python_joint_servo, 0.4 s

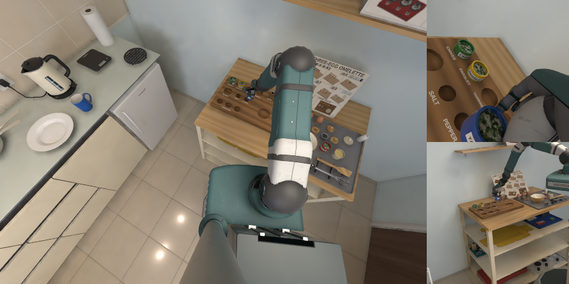R joints 1 63 87 -7 -1, 697 0 992, 0 -1 -100, 100 -2 0, 29, tips 15 15 124, 16 74 125, 6 45 63. Torso joints 886. Base. Camera -7 181 1813, 39 4 -92, 10 -100 0
arm.servo_j([0.026, 1.103, 1.524, -0.124, -0.012])
arm.gripper.move(0.029)
arm.move_thumb(0.015, 0.015, 0.124)
arm.move_index(0.016, 0.074, 0.125)
arm.move_middle(0.006, 0.045, 0.063)
torso.move(0.886)
base.move(0.000, 0.000, 0.000)

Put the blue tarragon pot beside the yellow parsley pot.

arm.servo_j([0.027, 1.093, 1.538, -0.130, -0.012])
arm.gripper.move(0.014)
arm.move_thumb(0.016, 0.029, 0.122)
arm.move_index(0.016, 0.061, 0.123)
base.move(0.046, -0.002, -0.121)
